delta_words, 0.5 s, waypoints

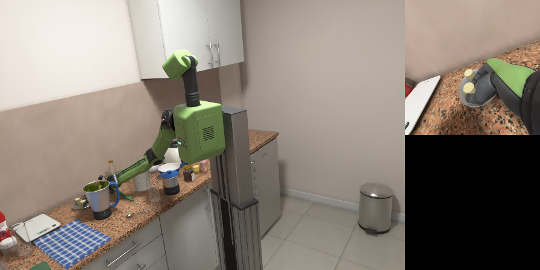R -788 794 1560, -64 54 -55, -62 7 78, 14, tips 15 26 124, 15 66 125, 7 44 69, -10 41 61. Base. Camera 1703, -3 29 96, 99 11 0

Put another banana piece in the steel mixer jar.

R right 8 up 82 away 13 tipaway 3 cw 12 tipright 4 close 14t500505499i501496499m500500500r500500500 B500500500
